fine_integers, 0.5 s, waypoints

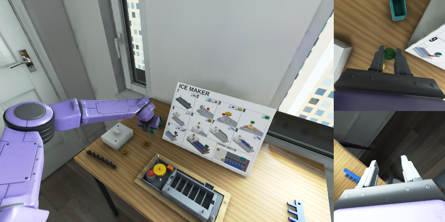R 309 -549 232, 23 -29 -93, -78 -62 0, 56. L 633 291 60, 34 3 -94, 9 -100 0, 27. Base. Camera 131 29 640, 73 27 -63, 34 -94 0
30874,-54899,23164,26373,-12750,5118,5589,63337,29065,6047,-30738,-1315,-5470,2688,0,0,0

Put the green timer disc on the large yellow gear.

30856,-54891,23179,26372,-12750,5124,5589,47300,19077,10975,-31119,2843,-5469,1689,-15,0,-6
